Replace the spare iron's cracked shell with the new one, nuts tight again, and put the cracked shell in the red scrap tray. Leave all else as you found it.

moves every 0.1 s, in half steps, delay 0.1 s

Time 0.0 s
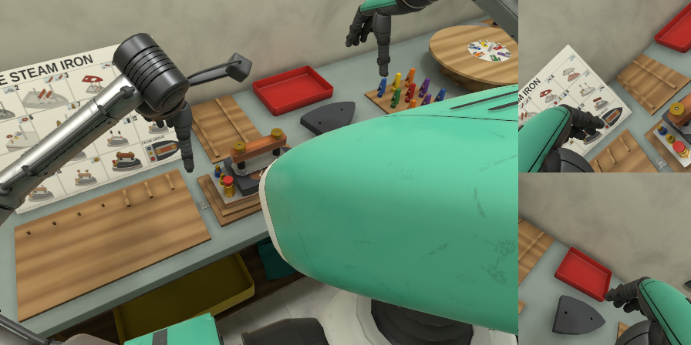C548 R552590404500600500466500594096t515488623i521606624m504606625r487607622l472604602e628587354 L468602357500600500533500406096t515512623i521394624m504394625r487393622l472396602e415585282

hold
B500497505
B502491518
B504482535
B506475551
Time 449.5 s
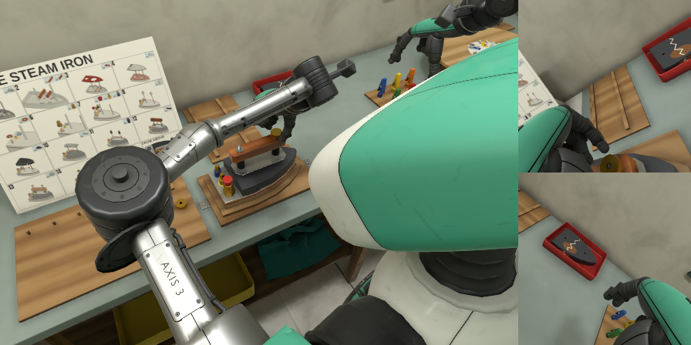C548 R582606413500600500453500588096t515488623i524606624m506606625r490540566l479539559e661589350 L509629393497600503582504443019t515477624i515429625m507457574r490460566l479461559e469581314

L501500496499436504500t500492500i500509500
Lt500489500i500511500
Lt500499500i500502500
Lt501489497i502511496m499500499r500500499l500500499
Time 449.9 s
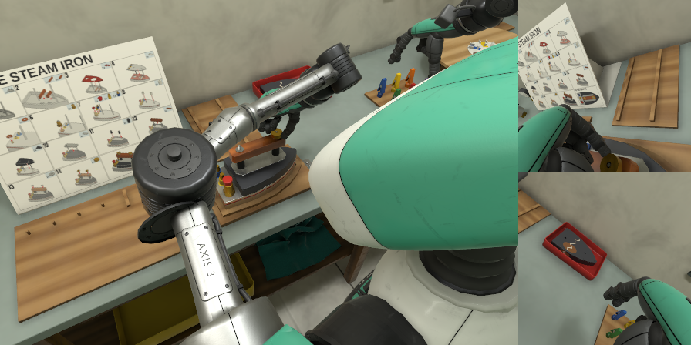C548 R582605413500600500453500588096t515488623i524606624m506606625r490540566l479539559e661589350 L509629393495600502591506459011t515472625i515436626m507457574r490460566l479461559e476581318

Lt503474489i505525488m500500497r500500497l500500497
L500500500t504461481i507536480l501500497
Lm500500497r500500497
Lt504462481i502535480m500500497r500500497l501499498
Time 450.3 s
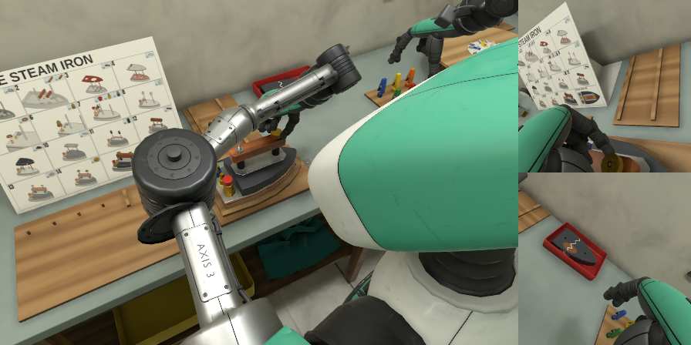C548 R582605413500600500453500588096t515488623i524606624m506606625r490540566l479539559e661589350 L509629392495600502591505459008t515470624i517438624m507457571r490460563l479461556e477581318

Lt505462481m500500497l501499498
Lt506462481i506535481m500500497r500500497l500499498
hold
Lm500500497r500500497l500500498
L499498497500502500500
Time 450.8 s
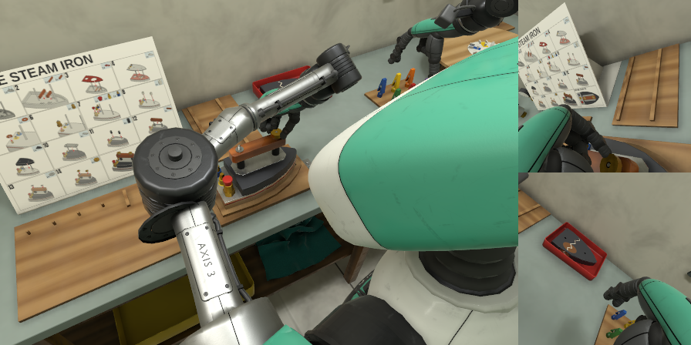C548 R582606413500600500453500588096t515488623i524606624m506606625r490540566l479539559e661589350 L509629393495600502591505459008t514470624i516438624m507456566r490460559l479460553e477581318

L499498497500514500500t507462481m500500497r500499498l500499498
L497498497500524500500
L497498497500528500500e474492485
L498498499500528500500m500499499r499499499l500499499
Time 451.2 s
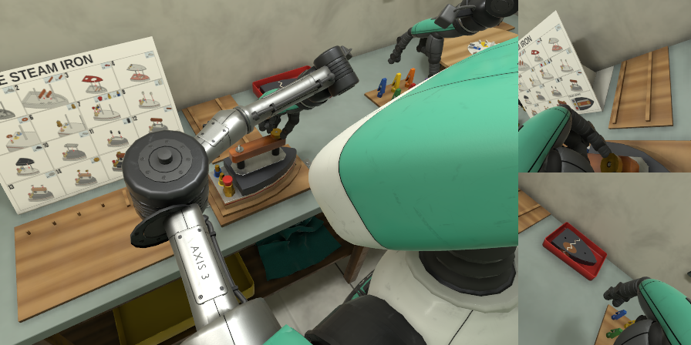C548 R582605413500600500453500588096t515488623i524606624m506606625r490540566l479539559e661589350 L509629392495600502585505447008t518470624i516438624m507456564r491459557l478459552e473581316

L498498499500530500500
L498498499501526498500
L500498500501516498500t500462481r500499499
hold
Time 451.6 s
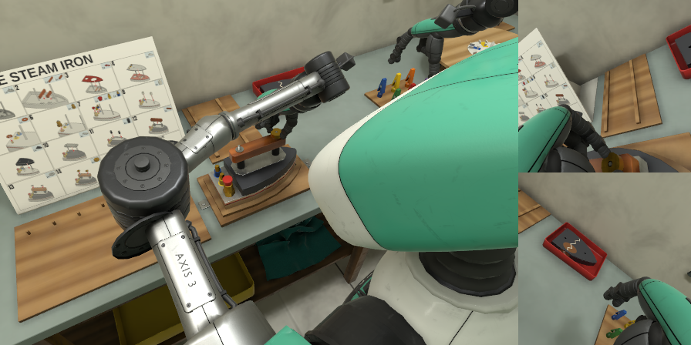C548 R582605413500600500453500588096t515488623i524606624m506606625r490540566l479539559e661589350 L509629392497600503574504433008t521470624i515438624m507455563r490458556l478458551e468580313

hold
L500498500502502501500
L500498500502504501500
L500498500500504500500
L500498500500504500500t497462481
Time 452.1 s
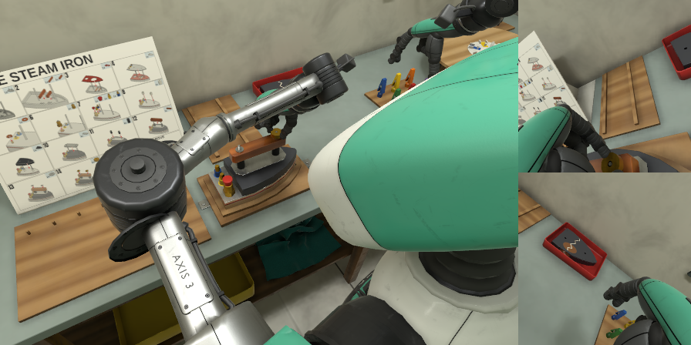C548 R582605413500600500453500588096t515488623i524606624m506606625r490540566l479539559e661589350 L509629392496600504573505432008t521470624i515438624m507455563r490457556l478458551e468580313

L500498500500504500500
L500498500500506500500
hold
L500498500500504500500
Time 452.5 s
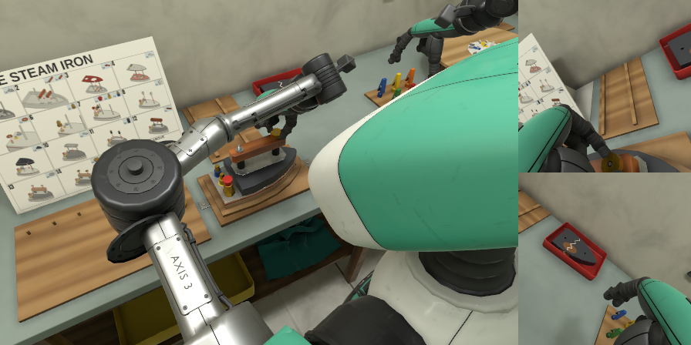C548 R582605413500600500453500588096t515488623i524606624m506606625r490540566l479539559e661589350 L509629392497600503571505430008t521470624i515438624m507455563r490457556l478458551e467581313

hold
Lt496463481i507536480
hold
hold
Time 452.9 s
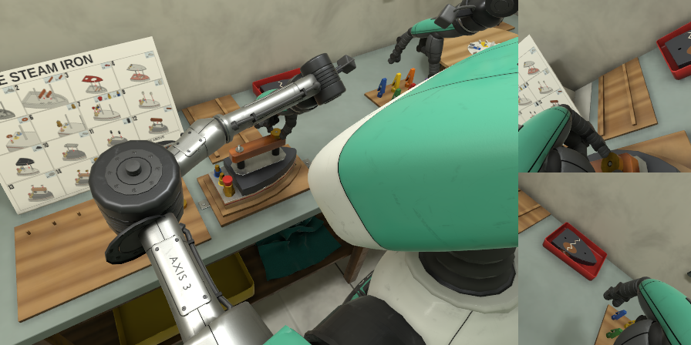C548 R582605413500600500453500588096t515488623i524606624m506606625r490540566l479539559e661589350 L509629392497600503571505430008t520470624i515438624m507455563r490457556l478458551e467581313

hold
L500498500500504500500
Lt495463481
L500498500500506500500
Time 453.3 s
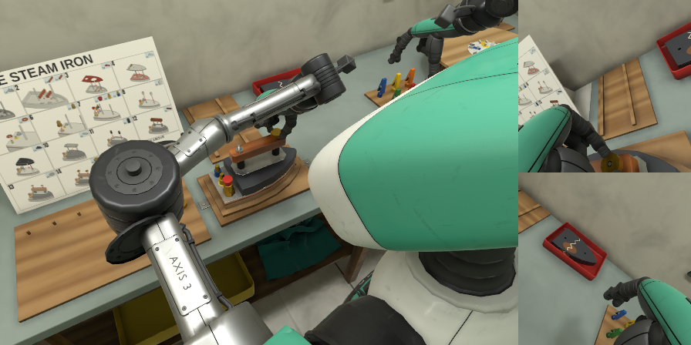C548 R582605413500600500453500588096t515488623i524606624m506606625r490540566l479539559e661589350 L509629392497600503570504429008t520470623i515438624m507455563r490457556l478458551e467581312

hold
L500498500502506501500
L500498500502506501500
L500498500500506500500
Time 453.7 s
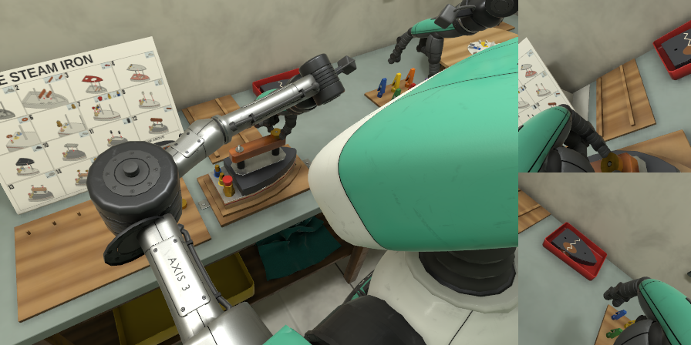C548 R582605413500600500453500588096t515488623i524606624m506606625r490540566l479539559e661589350 L509629392497600504568505427008t519470623i515438624m507455563r490457556l478458551e466581312

hold
L500498500500504500500t494463481i507537479
hold
hold
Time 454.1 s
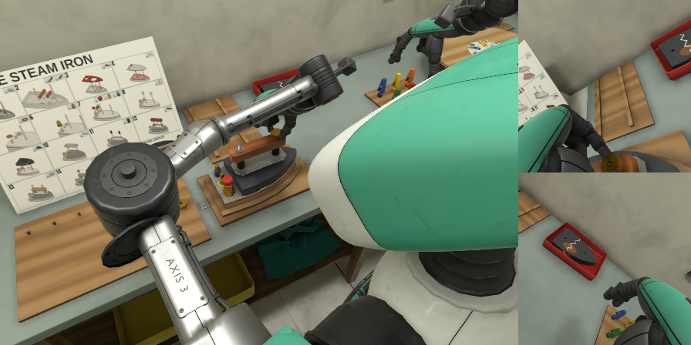C548 R582605413500600500453500588096t515488623i524606624m506606625r490540566l479539559e661589350 L509629392497600504566505425008t518470623i515437624m507455563r490457556l478458551e465581312

L498498499500504500500
hold
L498498499500506500500
L500498500500506500500
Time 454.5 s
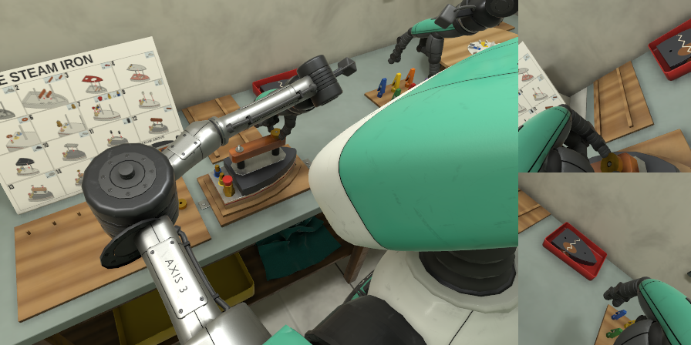C548 R582605413500600500453500588096t515488623i524606624m506606625r490540566l479539559e661589350 L509629392497600504566505425008t518470623i516437624m507455563r490457556l478458551e465581311

L500498500500506500500
L498498499500506500500
L498498499500506500500
L498498499500506500500
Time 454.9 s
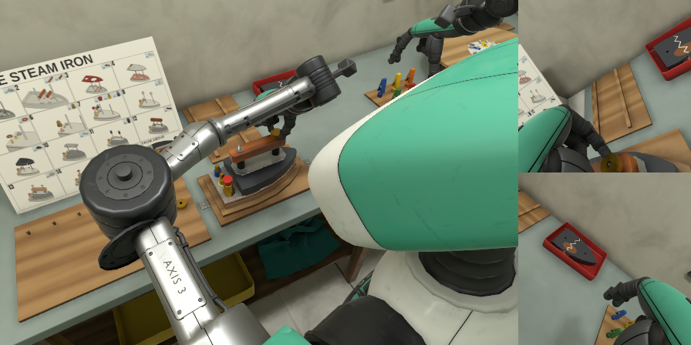C548 R582605413500600500453500588096t515488623i524606624m506606625r490540566l479539559e661589350 L509629392497600504563505422008t518470623i516437624m507455563r490457556l478458551e464581311

L498498499500506500500
L498498499500506500500t494463481
L500498500502506501500
L500498500502506501500
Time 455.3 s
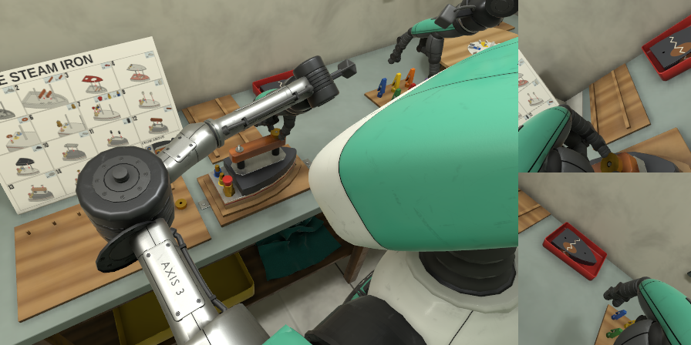C548 R582605413500600500453500588096t515488623i524606624m506606625r490540566l479539559e661589350 L509629392497600504561504421008t518470623i516438624m507455563r490457556l478458551e464581310

hold
hold
L498498499500504500500
hold
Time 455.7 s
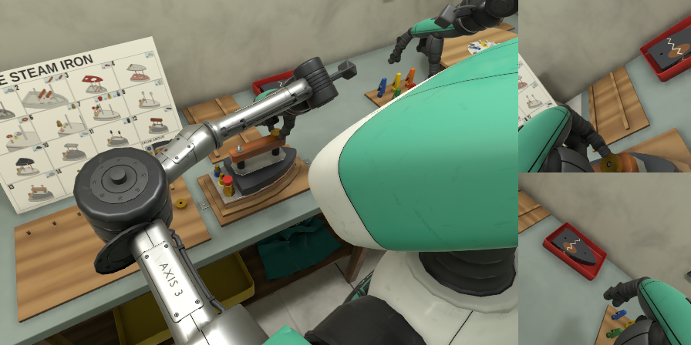C548 R582605413500600500453500588096t515488623i524606624m506606625r490540566l479539559e661589350 L509629392497600504559505420008t518470623i515437624m507455563r490457556l478458551e463581310

L498498499500504500500t493462481
L498498499500504500500
L498498499500506500500
hold
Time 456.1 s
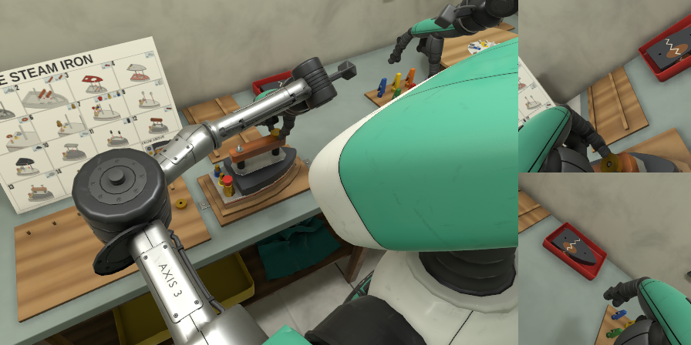C548 R582605413500600500453500588096t515488623i524606624m506606625r490540566l479539559e661589350 L509629392498600504558505418008t518470624i515437624m507455563r490457556l478458551e463581310

hold
L498498499499504502500e499494497
L498498499499506502500e496492494
L498498499500506500500
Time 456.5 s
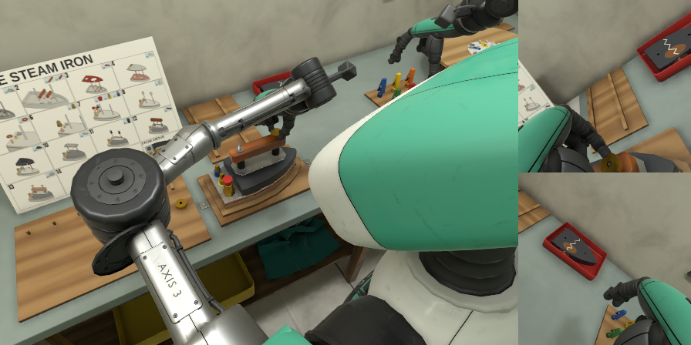C548 R582606413500600500453500588096t515488623i524606624m506606625r490540566l479539559e661589350 L509629392497600504556505418008t518470624i515437624m507455563r490457556l478458551e463581310

hold
hold
L498498499500504500500
L498498499500506500500
L498498499500508500500
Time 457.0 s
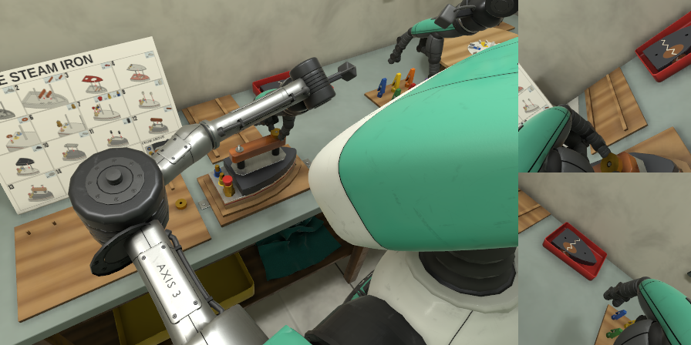C548 R582605413500600500453500588096t515488623i524606624m506606625r490540566l479539559e661589350 L509629392497600504556505417008t518470624i515437624m507455563r490457556l478458551e462581309

hold
L498498499500508500500
hold
L500498500500508500500
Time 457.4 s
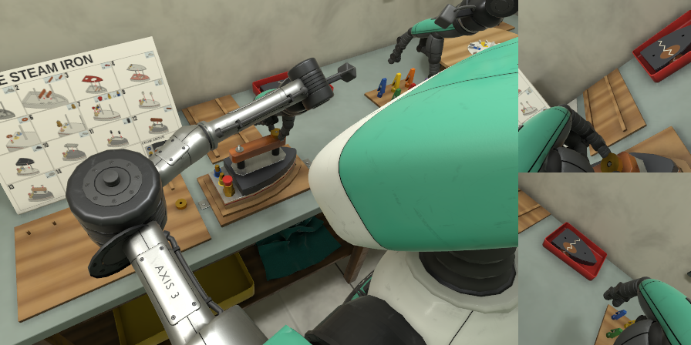C548 R582605413500600500453500588096t515488623i524606624m506606625r490540566l479539559e661589350 L509629392498600504553505415008t519470624i515437624m507455563r490457556l478458551e462581309

hold
L500498500500506500500
hold
hold
